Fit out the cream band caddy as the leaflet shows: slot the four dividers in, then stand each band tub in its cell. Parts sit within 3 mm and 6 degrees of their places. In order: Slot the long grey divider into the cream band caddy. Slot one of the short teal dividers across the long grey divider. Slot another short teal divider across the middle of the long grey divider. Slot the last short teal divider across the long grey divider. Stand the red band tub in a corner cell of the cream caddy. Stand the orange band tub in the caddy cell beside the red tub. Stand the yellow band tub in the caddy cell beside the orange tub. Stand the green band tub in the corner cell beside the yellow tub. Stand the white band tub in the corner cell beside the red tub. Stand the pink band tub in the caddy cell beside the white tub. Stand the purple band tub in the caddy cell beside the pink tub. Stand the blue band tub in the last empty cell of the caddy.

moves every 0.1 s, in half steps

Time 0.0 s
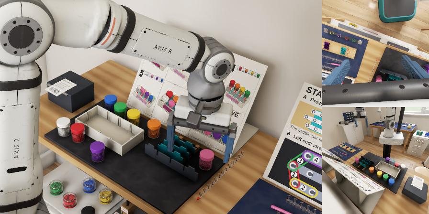C536 R527669440501600501403501524110e451575399

R500500500500500500460
R499498507500496500460
R498496520500488500460
R495498538500478500460
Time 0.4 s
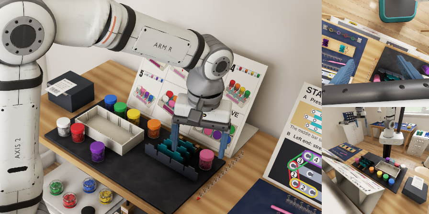C536 R527668442501600500402501520090e452575400

R491504557500470500460
R490514567500468500460
R490522570500466500460
R492530568500466500460
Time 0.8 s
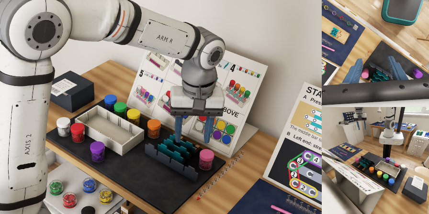C536 R525672457501600500400501494049e456576405

R492536568501466501468
R490542570501466501500
R490546570500466500500
R490550570500466500500
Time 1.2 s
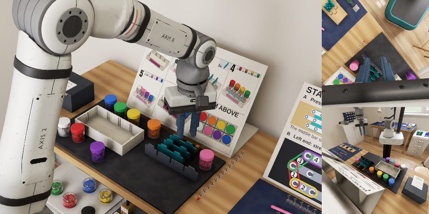C536 R523681472500600500405500469022e462579414

R490554570501466501500
R492560568501466501500
R490564567501466499500
R489568568501466499500
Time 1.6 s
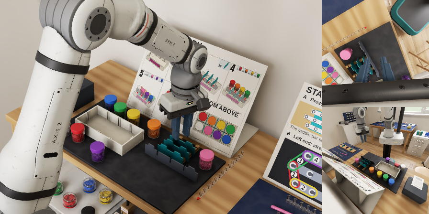C536 R521694486500600500415500447022e469584426

R490570570500466500500
R490576570501466501500
R492582568503466500500
R491574557501470499500
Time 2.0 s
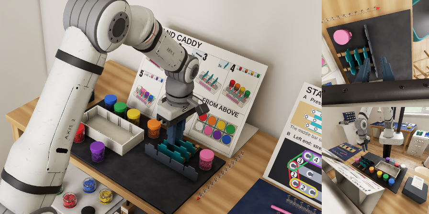C536 R519708499500600500429500429022e476592440

R493558543500476500500
R495536526500486500500
R499516510503494500500
hold
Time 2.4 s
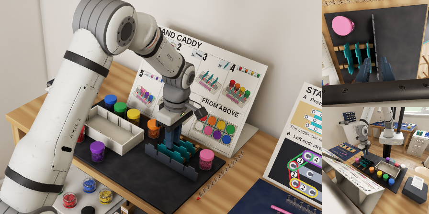C536 R518717506500600500438500421022e478598447

hold
R500504497500500500494
R497532497
R496562496
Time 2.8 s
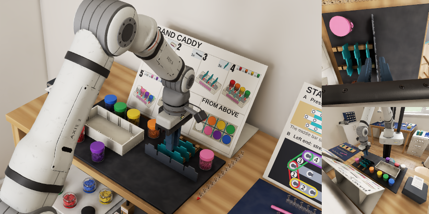C536 R518721505500600500438500421016e479599448

R496568499499500501500
R499556499
R499538499
R499524499500502500484
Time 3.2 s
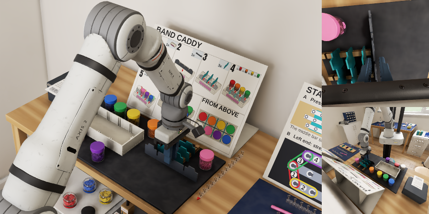C536 R517731505500600500438499421016e482604453

R500512500
hold
hold
R500500500
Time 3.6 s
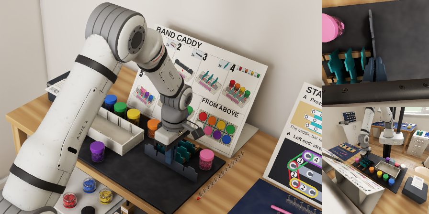C536 R517733505500600500438499422003e483605454

hold
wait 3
R500478500
R500452500
R500424500
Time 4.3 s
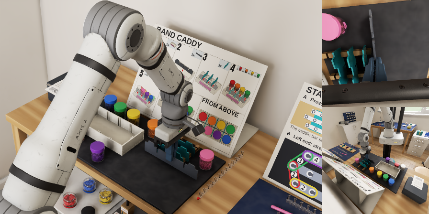C536 R517729505500600500438499422003e481603452

R499416501
R488438510
R470468521
R448488539500498500500
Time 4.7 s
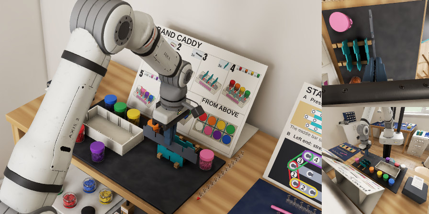C536 R515716507500600500437500422003e476597448

R431492551
R423494557
R423496557
R423500557
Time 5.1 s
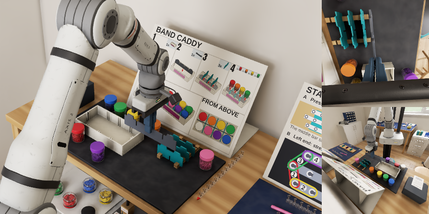C536 R499715518500600500438500421003e469598453

R423504557
R423508557
R423510557
R422512559
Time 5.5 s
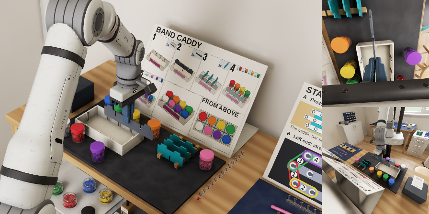C536 R483716530500600500438500421003e462601460

R425514556
R441516544
R460516529
R479510514
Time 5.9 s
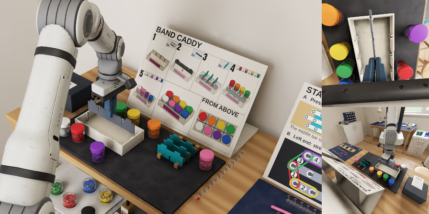C536 R470719540500600500438499421003e456606466

hold
hold
hold
hold
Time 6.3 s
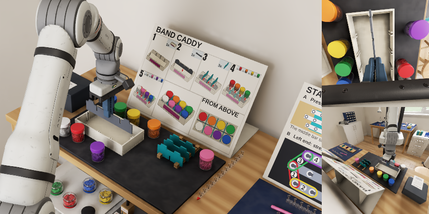C536 R469720540499600500438500421003e456607466

R501508501
R502518504501500499500
R502520504
R500514500
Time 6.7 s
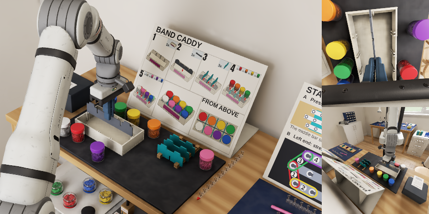C536 R470723541500600500438500421003e456608468

R497508500
R497506500
R497504500
R498504496
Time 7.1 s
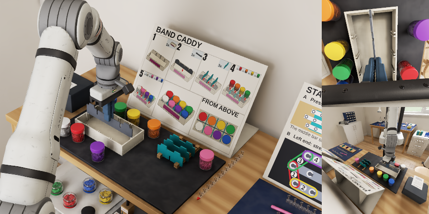C536 R469724541500600501438501421003e456609468

R500504497
R504504498
R503502503
R502500504
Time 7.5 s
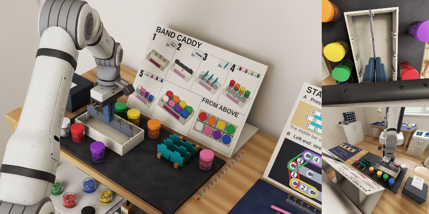C536 R470725541500600500438500421003e456609468

R499500504
R496500502
R497502500
R499504499
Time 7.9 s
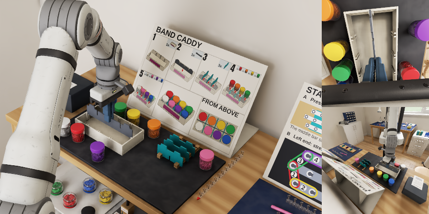C536 R470725541500600500438501421003e456609469

hold
hold
hold
R501510499
R501522499
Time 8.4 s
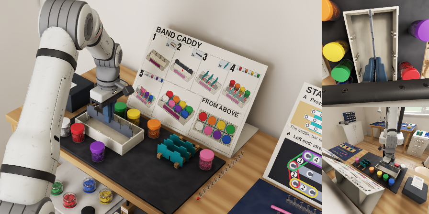C536 R470725541500600501438501421003e456610469

R500528500
R500526500
R500520500
R500514500500500500514
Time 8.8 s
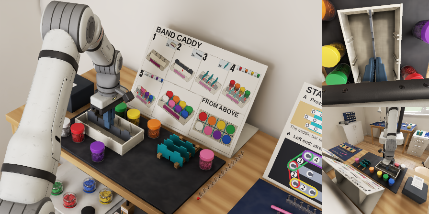C536 R470731541500600500438500421003e457612471

R500508500
hold
hold
hold
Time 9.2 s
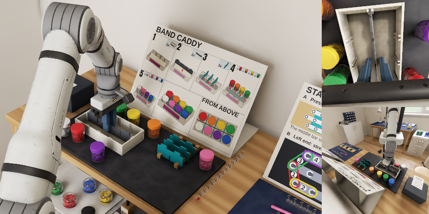C536 R470733541500600500438500421017e457613472

hold
hold
hold
R500486500
R500470500
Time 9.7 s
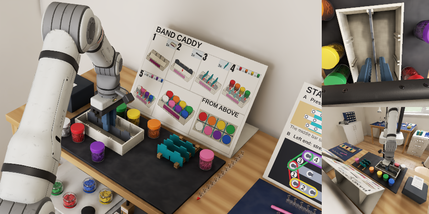C536 R470732541500600500438500421017e457613471

R499456499
R503450497500500500503
R515458489
R535474480
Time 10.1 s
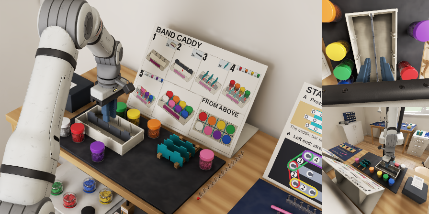C536 R470723541500600501438501421020e457608467

R559484465
R580486454
R590488447
R590494447
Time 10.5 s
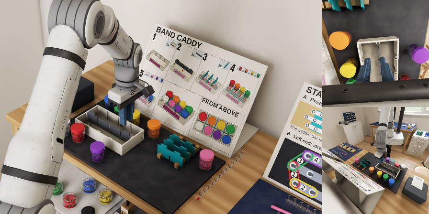C536 R486720531500600501438500421020e464604461

R588498448
R590502447
R591504448
R587506450
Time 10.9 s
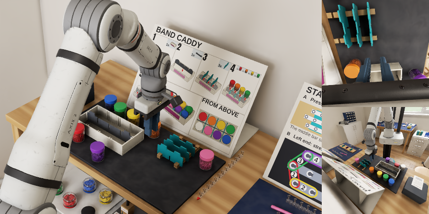C536 R503720522500600501438500421020e473602456

R568510459500502500500
R545512471
R523508486
hold
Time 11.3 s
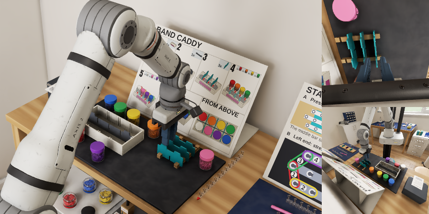C536 R516722514500600501438500422020e479603453

R500500500
hold
R499502501
R492512503
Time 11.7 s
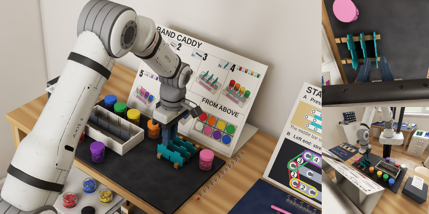C536 R516722514500600501438500422020e479603454

R486524506
R490536505
R497540503
R500534500
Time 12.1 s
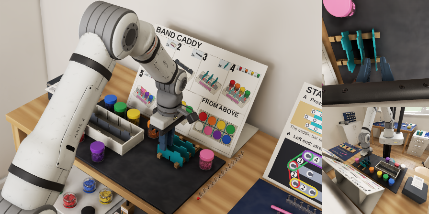C536 R514729515500600501438500422020e480606457

R500522500500498500481
R500510500
R501504499500500500500
R500502500
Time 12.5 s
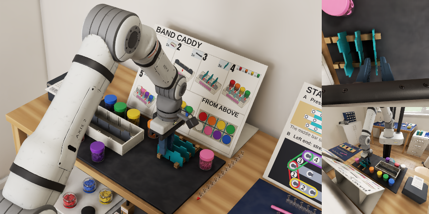C536 R514732515500600500438500421020e480608458

hold
R500500500
hold
hold
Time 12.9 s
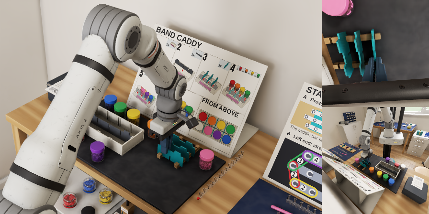C536 R514732515500600500438500422003e480608458

hold
R500478500
R500454500
R500430500
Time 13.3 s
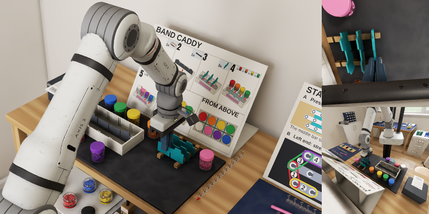C536 R514728515500600501438500422003e479606456

R497422500500502500500
R488442508500514500500
R472472518500528500500
R453490533500542500500
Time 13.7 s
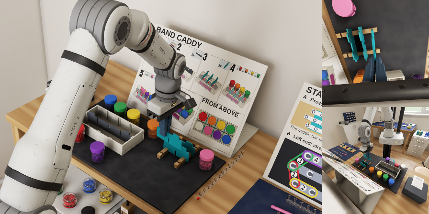C536 R511716517500600501430501428003e475600453

R437492545500554500500
R430492550500560500500
R429496551499560501500
R429498551499560501500
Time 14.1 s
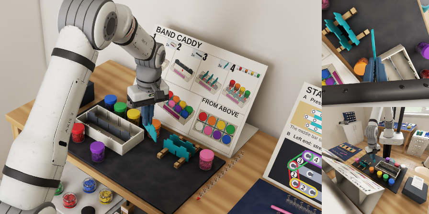C536 R497715527500600500407500462003e468602457

R429500551500560500500
R430500550500560500500
R430502550500560500500
R430506550501560501500
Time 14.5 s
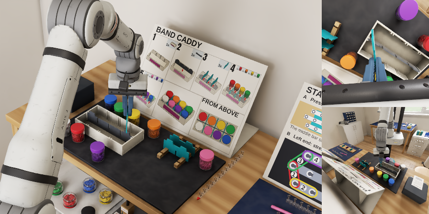C536 R484715536500600500400500500003e461605463

R429506551503560500500
R429508551500560500500
R433510550500558500500
R446514538500550500500
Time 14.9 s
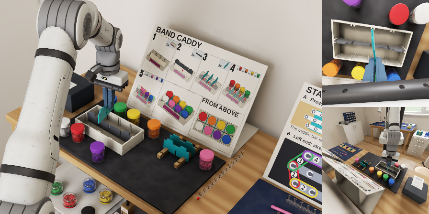C536 R468717548500600500411500547003e455610470

R463512526501538501500
R482508514501520501500
hold
R500500500
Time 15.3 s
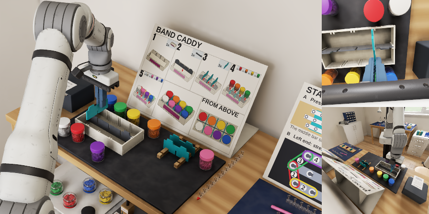C536 R463719552500600500421499561003e452613472

hold
hold
hold
R501510501500502500500
R501522501
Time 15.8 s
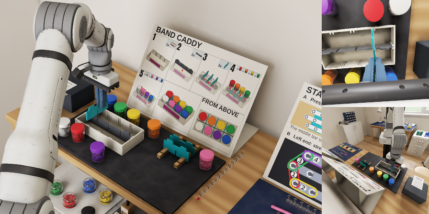C536 R463720552500600500421499562003e452613473

R501524501
R501514501
R501508501
R500506503
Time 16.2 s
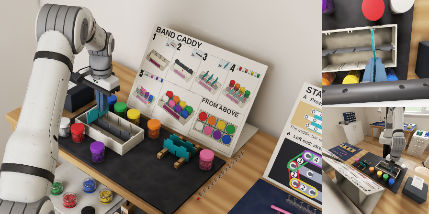C536 R463723552500600501421499562003e453615474

R499504501
R496502499
R497502497
R498500496
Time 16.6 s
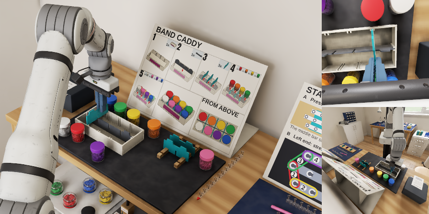C536 R463724552500600501421499562003e453615474

R501500496
R504502496500500500500
R503502500
R502502504
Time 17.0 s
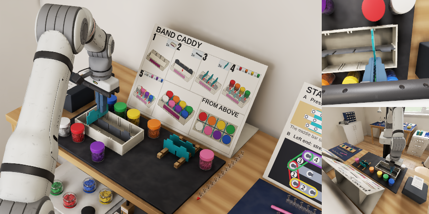C536 R463724552500600501421499562003e453615474

R500504503
R500504500
R499502499
hold
hold
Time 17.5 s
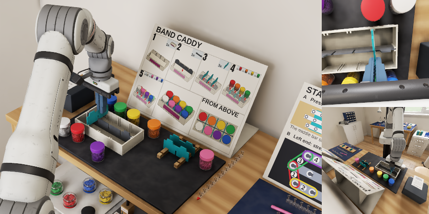C536 R463725552500600501421499562003e453616474

hold
R500510500
R500522500
R500528500
R501526499
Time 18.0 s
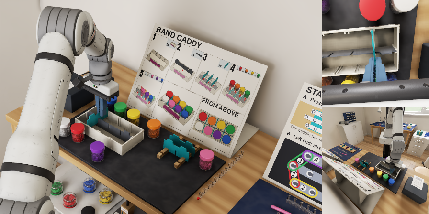C536 R463728552500600501421500562003e453617476

R501522499
R500516500500500500514
hold
hold
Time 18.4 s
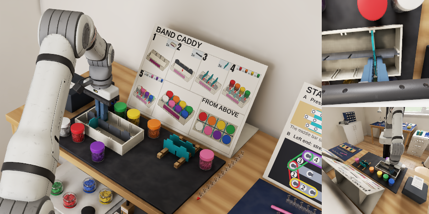C536 R463732552500600501421500562011e453619477

hold
hold
hold
R500488500
R500472500
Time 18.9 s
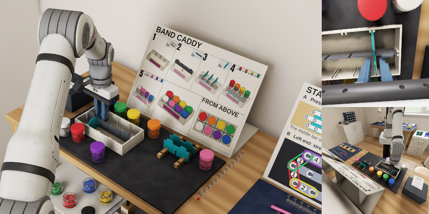C536 R463731552500600500421500562017e453619477

R500458500
R503452497500502500503
R515462489500514500500
R530476482500528500500
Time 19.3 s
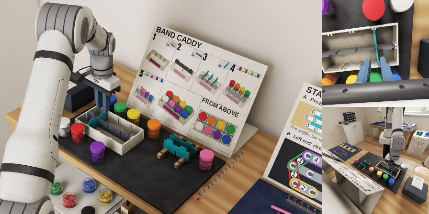C536 R465722551500600501426499567020e453614473

R554486468500544500500
R573488459500554500500
R584490452500560500500
R584492452500560500500
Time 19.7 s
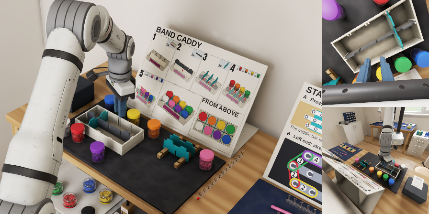C536 R478720544500600501452499588020e460609468

R581494453499560499500
R583496451499560499500
R583498451500560500500
R584500452500560500500
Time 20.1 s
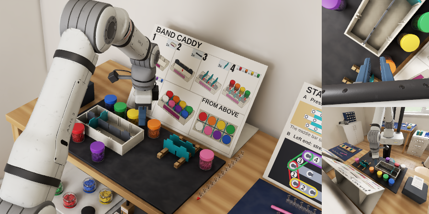C536 R498719532500600501500499600020e468606463

R583500454500560500500
R583502454499560499500
R581506453499560499500
R580508454500558500500
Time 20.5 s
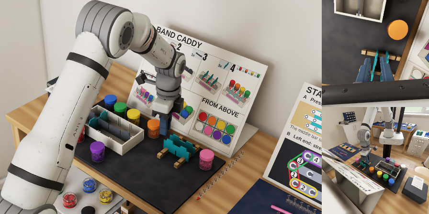C536 R515720522500600500543500590020e477606458

R564510463500550500500
R544510475500538500500
R522506488500520500500
hold
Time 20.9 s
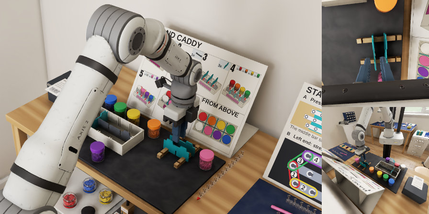C536 R523722518499600501562500578020e483607456

hold
hold
hold
hold
R507512490
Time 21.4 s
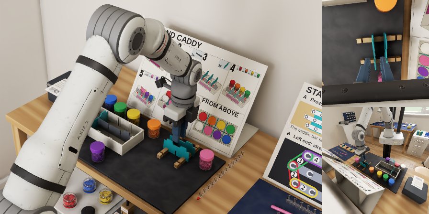C536 R523722518499600501562500578020e483607456

R513526480
R512538484
R504540493
R499534499
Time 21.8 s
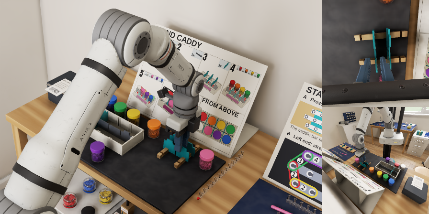C536 R525730515499600501562500578020e485610457

R500522500500500497481
R500512500
R500506500500500500500
hold
